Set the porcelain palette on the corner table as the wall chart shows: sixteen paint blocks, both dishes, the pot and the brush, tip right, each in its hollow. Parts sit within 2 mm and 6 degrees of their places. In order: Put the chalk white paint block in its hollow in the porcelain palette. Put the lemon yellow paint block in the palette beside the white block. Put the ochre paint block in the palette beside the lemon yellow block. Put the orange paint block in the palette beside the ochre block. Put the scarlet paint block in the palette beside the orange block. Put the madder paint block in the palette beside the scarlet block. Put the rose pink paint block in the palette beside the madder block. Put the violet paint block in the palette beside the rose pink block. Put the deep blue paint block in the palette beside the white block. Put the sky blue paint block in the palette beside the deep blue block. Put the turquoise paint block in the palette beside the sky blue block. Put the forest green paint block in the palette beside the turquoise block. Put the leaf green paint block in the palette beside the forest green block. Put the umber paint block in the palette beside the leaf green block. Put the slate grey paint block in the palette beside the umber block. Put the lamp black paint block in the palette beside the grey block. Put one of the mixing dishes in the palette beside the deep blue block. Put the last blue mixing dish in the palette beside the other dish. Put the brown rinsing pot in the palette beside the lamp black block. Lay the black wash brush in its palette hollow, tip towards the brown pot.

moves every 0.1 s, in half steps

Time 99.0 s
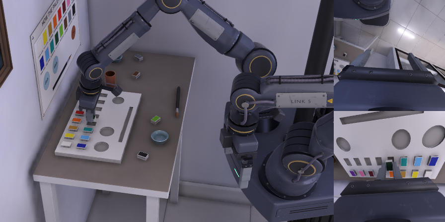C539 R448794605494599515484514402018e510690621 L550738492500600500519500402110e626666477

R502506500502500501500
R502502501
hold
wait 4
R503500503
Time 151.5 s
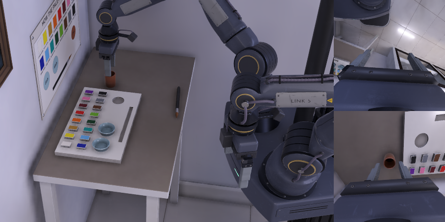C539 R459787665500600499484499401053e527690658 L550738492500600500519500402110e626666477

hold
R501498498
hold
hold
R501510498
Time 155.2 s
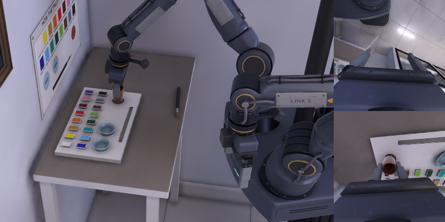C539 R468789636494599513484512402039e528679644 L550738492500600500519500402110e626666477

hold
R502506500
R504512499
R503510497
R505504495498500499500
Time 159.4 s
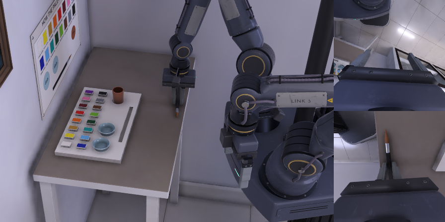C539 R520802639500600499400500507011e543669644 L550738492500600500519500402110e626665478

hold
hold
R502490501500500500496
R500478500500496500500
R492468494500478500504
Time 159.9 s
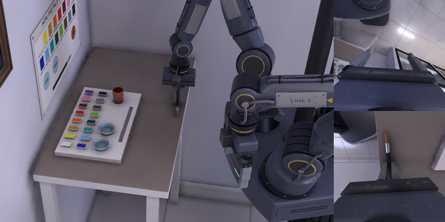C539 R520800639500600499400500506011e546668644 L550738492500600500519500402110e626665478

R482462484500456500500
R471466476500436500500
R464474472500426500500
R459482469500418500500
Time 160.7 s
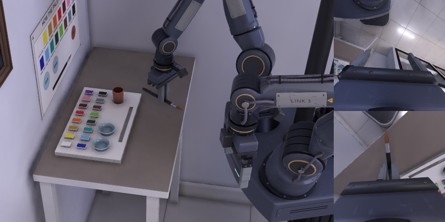C539 R506791628500600500440500420011e546668645 L550738492500600500519500402110e626666478

R459496467500418500500
R456498465500418500500
R457500467500422500500
R457500467500420502500
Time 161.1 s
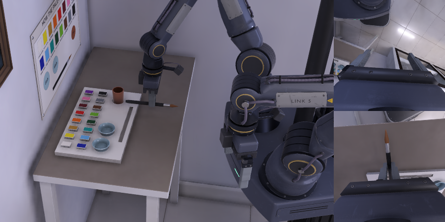C539 R497791621501600500495500400011e540672646 L550738492500600500519500402110e626666478

R459498467499420502500
R456498465499418502500
R456498465500418500500
R458500465500418500500e461534508
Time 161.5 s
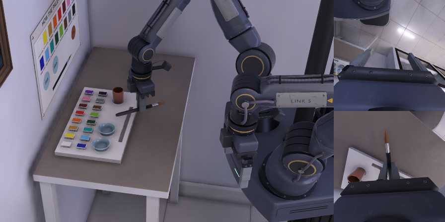C539 R488791614500600499550499413011e532677647 L550738492500600500519500402110e626666478

R459502467500418502500e463536509
R459504469500420502500
R459508469500422502500
R471516474500428500500
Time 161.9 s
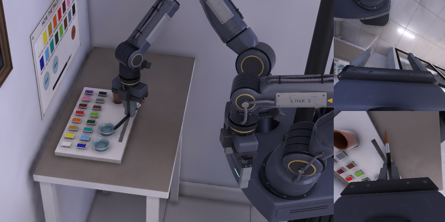C539 R479792607500600500589500455011e525684648 L550738492500600500519500402110e626666478

R484524485500440500500
R495522495500462502500
R500512498499482502500
R502504500
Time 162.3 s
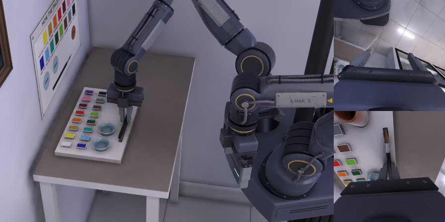C539 R477796605500600500599500483011e521689648 L550738492500600500519500402110e626666477

R502500500500498500500
hold
hold
R502506501
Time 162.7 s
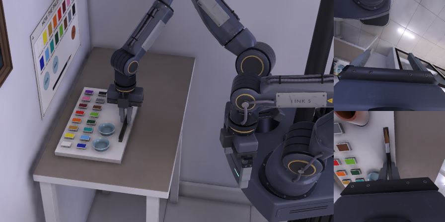C539 R477796605500600500599500484011e520689648 L550738492500600500519500402110e626666477

R502512501
R502512501
R500506502
R502502501
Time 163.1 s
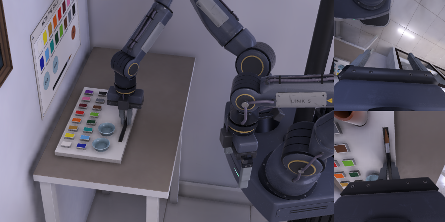C539 R477799605500600500599500484011e520690648 L550738492500600500519500402110e626666477

R502502500500500500514
R502500500
hold
hold
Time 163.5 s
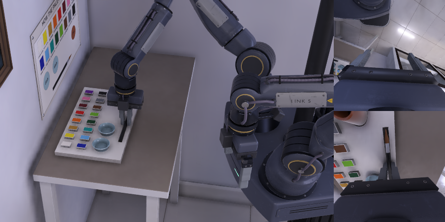C539 R477799605500600500599500484011e519691648 L550738492500600500519500402110e626666477

hold
hold
hold
hold
R502486500
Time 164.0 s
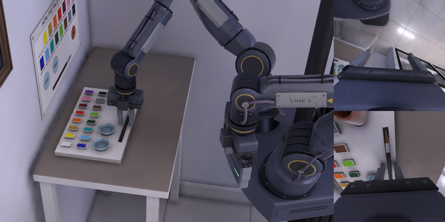C539 R477799605500600500599500484025e519691648 L550738492500600500519500402110e626666477

R502470500
R502446501
R502424501500500500540e534468506
R510398498500500500540e550454504
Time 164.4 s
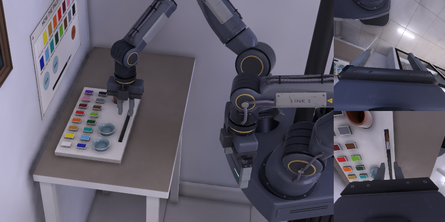C539 R477786605500600500599500484025e524685649 L550738492500600500519500402110e626666477

R525388492500500500540e560446500
R553398481500500500540
R578420473500500498540
R578454473500500498540
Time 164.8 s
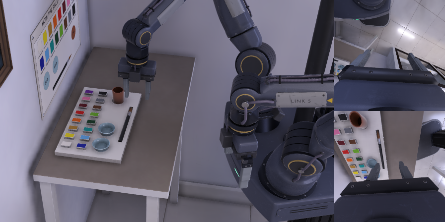C539 R488767601500600500599500484062e538673648 L550738492500600500519500402110e626666478

R563482478500500500540
R540498486500500500540
R523500492500500500527
hold
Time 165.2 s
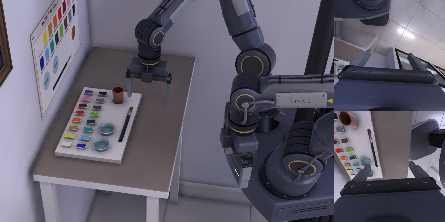C539 R495767598500600500599500484110e544669646 L550738492500600500519500402110e626666478

R504498499
hold
hold
hold
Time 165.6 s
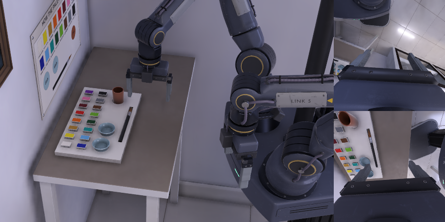C539 R495766598500600500599500484110e544669646 L550738492500600500519500402110e626666478

hold
hold
hold
hold
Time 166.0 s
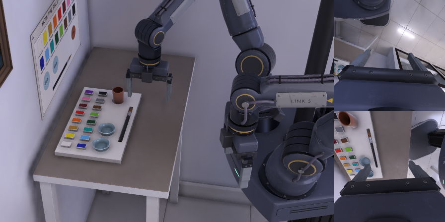C539 R495766598500600500599500484110e544669646 L550738492500600500519500402110e626666478

hold
hold
hold
hold
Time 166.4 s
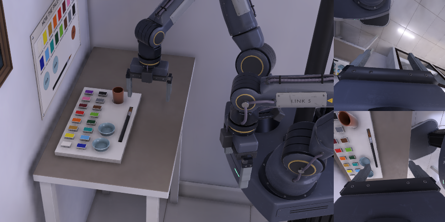C539 R495766598500600500599500484110e544669646 L550738492500600500519500402110e626666478

done
